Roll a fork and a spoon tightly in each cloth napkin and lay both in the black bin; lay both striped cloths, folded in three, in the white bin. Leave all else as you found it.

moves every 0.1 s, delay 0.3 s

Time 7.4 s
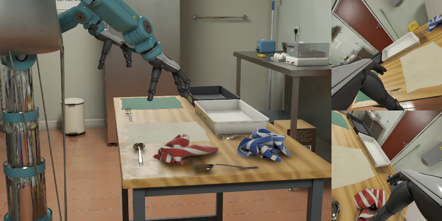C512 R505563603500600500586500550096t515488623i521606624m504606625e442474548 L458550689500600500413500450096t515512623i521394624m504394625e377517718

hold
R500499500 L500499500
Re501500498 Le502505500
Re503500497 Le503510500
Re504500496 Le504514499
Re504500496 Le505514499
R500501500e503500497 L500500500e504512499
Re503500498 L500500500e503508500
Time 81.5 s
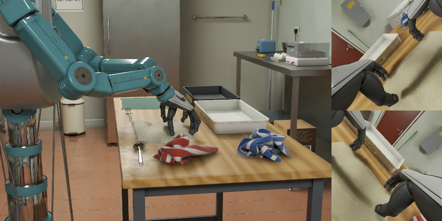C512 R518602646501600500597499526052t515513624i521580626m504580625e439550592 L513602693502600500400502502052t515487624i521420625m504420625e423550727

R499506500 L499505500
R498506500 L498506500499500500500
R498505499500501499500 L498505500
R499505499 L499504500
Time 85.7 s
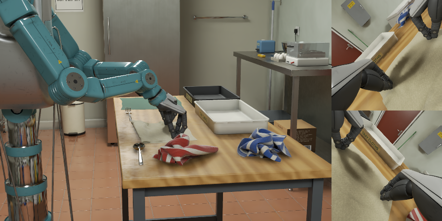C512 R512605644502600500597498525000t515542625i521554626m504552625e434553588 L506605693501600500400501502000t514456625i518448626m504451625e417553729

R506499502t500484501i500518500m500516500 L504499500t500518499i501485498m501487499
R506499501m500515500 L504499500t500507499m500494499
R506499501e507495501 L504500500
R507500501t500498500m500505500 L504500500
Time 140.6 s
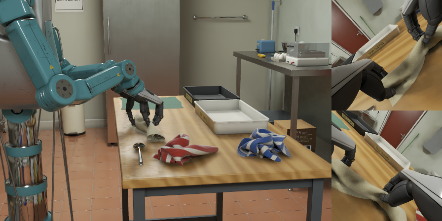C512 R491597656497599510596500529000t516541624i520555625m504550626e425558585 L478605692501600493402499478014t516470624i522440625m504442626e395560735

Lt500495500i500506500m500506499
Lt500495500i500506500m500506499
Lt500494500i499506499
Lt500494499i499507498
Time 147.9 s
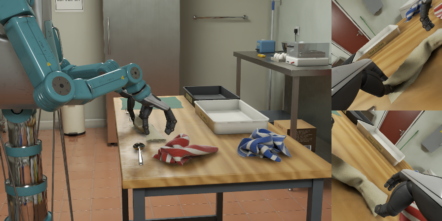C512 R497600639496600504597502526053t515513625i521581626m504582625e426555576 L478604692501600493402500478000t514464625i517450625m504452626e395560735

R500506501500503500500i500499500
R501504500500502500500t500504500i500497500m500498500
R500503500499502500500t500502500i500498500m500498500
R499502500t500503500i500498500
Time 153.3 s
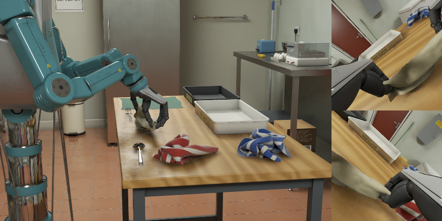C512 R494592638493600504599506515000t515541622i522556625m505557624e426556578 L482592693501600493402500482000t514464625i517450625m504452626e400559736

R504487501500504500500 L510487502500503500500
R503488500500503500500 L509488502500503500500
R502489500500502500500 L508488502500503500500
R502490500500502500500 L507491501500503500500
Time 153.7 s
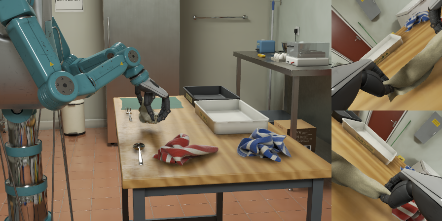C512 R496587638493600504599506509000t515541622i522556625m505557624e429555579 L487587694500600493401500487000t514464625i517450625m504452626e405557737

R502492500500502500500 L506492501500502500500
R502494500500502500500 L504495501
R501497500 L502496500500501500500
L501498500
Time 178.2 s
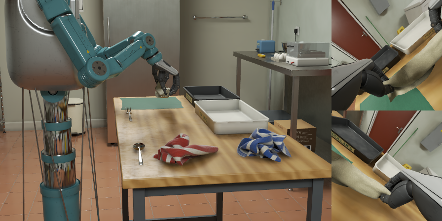C512 R507582726493600505600506505000t515541622i522556625m505557624e441554669 L501582782500600493400500492000t514464625i517450625m504452626e420555826

hold
hold
B501501500
B501502500
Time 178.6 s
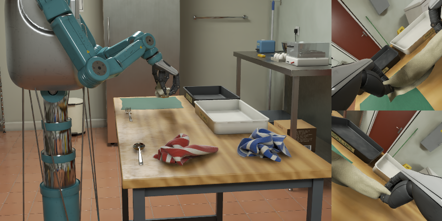C512 R507582726493600505600506505000t515541622i522556625m505557624e441554669 L501582782500600493400500492000t514464625i517450625m504452626e420555826

B501503500
B501503500
B501503500
B500503500
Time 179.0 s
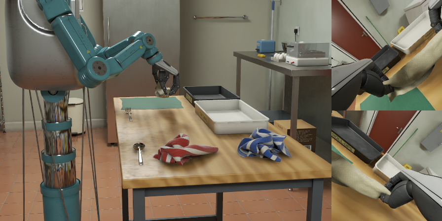C512 R507582727493600505600506505000t515541622i522556625m505557624e441554670 L501582783500600493400500492000t514464625i517450625m504452626e420555827

B500504500
B501504500
B501504500
B501504500
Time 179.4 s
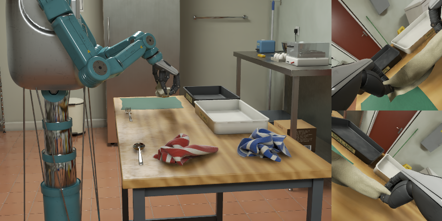C512 R508582728493600505600506505000t515541622i522556625m505557624e441554671 L501582784500600493400500492000t514464625i517450625m504452626e420555828

B501505500
B501505500
B501505500
B502505500
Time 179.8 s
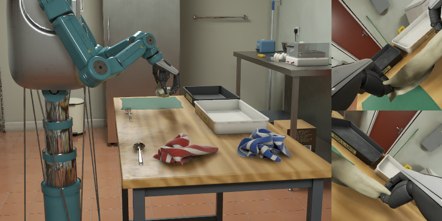C512 R508582730493600505600506505000t515541622i522556625m505557624e441554673 L501582786500600493400500492000t514464625i517450625m504452626e420555830

B502505500
B501505500
B501505500
B501505500
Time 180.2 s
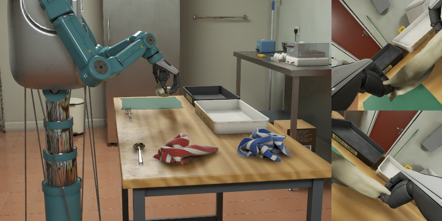C512 R508582733493600505600506505000t515541622i522556625m505557624e442554676 L502582789500600493400500492000t514464625i517450625m504452626e421555832

B501505500
B501505500
B501505500
B501505500
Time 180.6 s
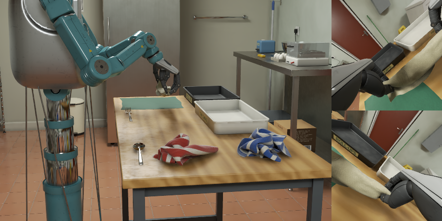C512 R508582735493600505600506505000t515541622i522556625m505557624e442554678 L502582791500600493400500492000t514464625i517450625m504452626e421555835

B501505500
B501505500
B501504500
B501504500
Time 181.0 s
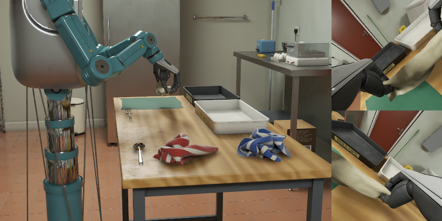C512 R508582737493600505600506505000t515541622i522556625m505557624e442554680 L502582793500600493400500492000t514464625i517450625m504452626e421555837

B501504500
B501503499
B501503500
B501503500
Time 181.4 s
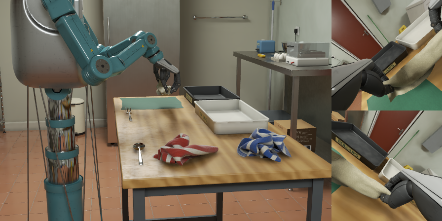C512 R509582739493600505600506505000t515541622i522556625m505557624e442554682 L502582795500600493400500492000t514464625i517450625m504452626e421555839

hold
B500502500
hold
hold
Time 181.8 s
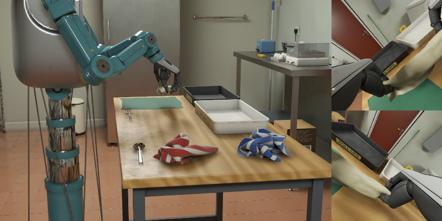C512 R509582740493600505600506505000t515541622i522556625m505557624e443554683 L502582796500600493400500492000t514464625i517450625m504452626e422555840

B501501500
hold
hold
hold
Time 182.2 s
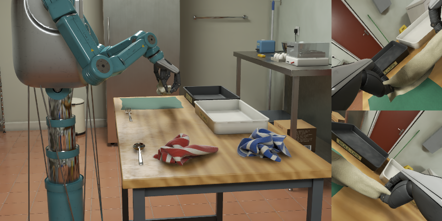C512 R509582741493600505600506505000t515541622i522556625m505557624e443554684 L502582797500600493400500492000t514464625i517450625m504452626e422555840

B500501500
hold
B500502500
B501502500
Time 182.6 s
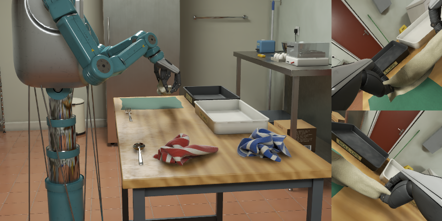C512 R509582741493600505600506505000t515541622i522556625m505557624e443554684 L503582797500600493400500492000t514464625i517450625m504452626e422555841

B501503500
B501503500
B500503500
B501504500
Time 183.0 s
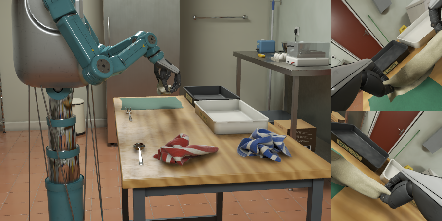C512 R509582742493600505600506505000t515541622i522556625m505557624e443554685 L503582798500600493400500492000t514464625i517450625m504452626e422555842

B501504500
B501504500
B501504500
B501505500
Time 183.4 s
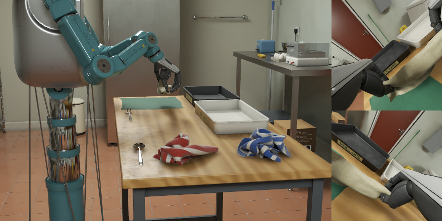C512 R509582744493600505600506505000t515541622i522556625m505557624e443554686 L503582800500600493400500492000t514464625i517450625m504452626e422555843

B501505500
B501505500
B501505500
B501505500
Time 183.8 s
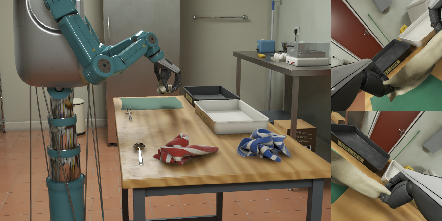C512 R509582746493600505600506505000t515541622i522556625m505557624e443554689 L503582802500600493400500492000t514464625i517450625m504452626e422555845

B501505500
B502505500
B502505500
B501505500
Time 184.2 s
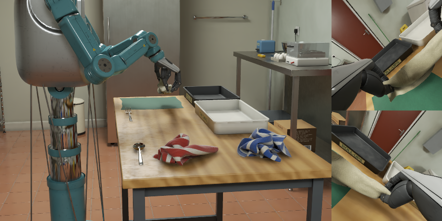C512 R510582748493600505600506505000t515541622i522556625m505557624e443554691 L503582804500600493400500492000t514464625i517450625m504452626e422555847

B501506500
B501505500
B501505500
B501505500
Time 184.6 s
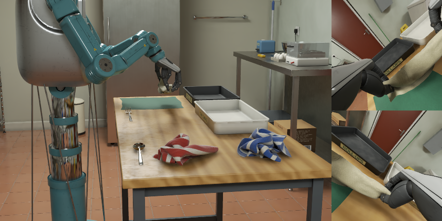C512 R510582750493600505600506505000t515541622i522556625m505557624e444554693 L504582806500600493400499492000t514464625i517450625m504452626e423555850

B501504500
B501504500
B501504500
B501504500
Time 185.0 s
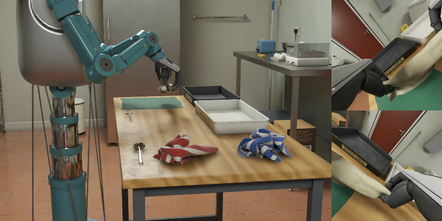C512 R510582752493600505600506505000t515541622i522556625m505557624e444554695 L504582808500600493400500492000t514464625i517450625m504452626e423555852

B501503500
B501503500
hold
B500502500
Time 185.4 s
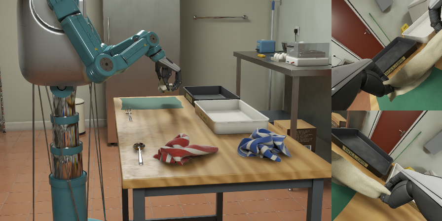C512 R511582754493600505600506505000t515541622i522556625m505557624e444554697 L504582810500600493400500492000t514464625i517450625m504452626e423555854

hold
B500502500
hold
hold
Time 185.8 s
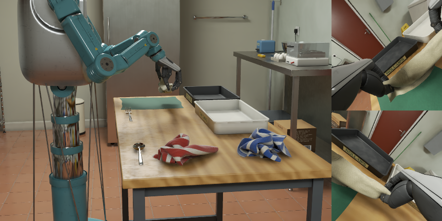C512 R511582755493600505600506505000t515541622i522556625m505557624e444554698 L504582811500600493400500492000t514464625i517450625m504452626e423555854

B501501500
B501503500
B502507499
B502510499
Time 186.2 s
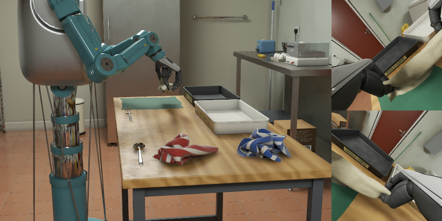C512 R511582756493600505600506505000t515541622i522556625m505557624e444554698 L504582812500600493400500492000t514464625i517450625m504452626e423555855

B503513500
B503514501
B504514500
B503514500
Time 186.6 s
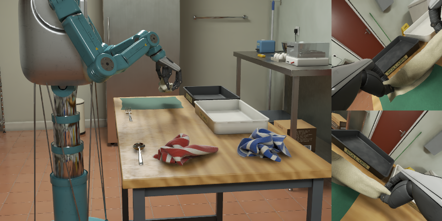C512 R511582759493600505600506505000t515541622i522556625m505557624e445554702 L505582815500600493400500492000t514464625i517450625m504452626e424555859

B503512500
B502509500
B501506500
hold
